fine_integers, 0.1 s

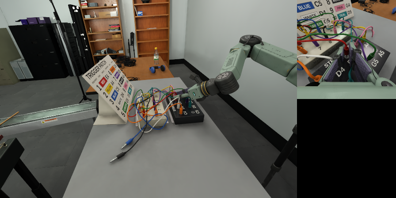R 732 -100 91, 76 -41 -51, -48 -88 -1, 13. Base. Camera 721 558 447, 22 -84 -49, -97 -22 -6
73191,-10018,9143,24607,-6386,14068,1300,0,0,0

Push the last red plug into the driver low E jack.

73130,-10007,8694,25868,-6679,12173,0,12,-9,1
